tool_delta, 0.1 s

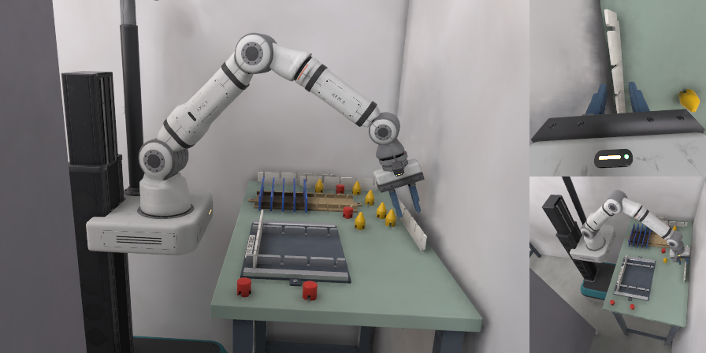R 380 386 1092, 36 93 -2, -93 36 6, 36. Camera 458, 1 27 96, 100 -2 0

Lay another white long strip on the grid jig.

R501500511
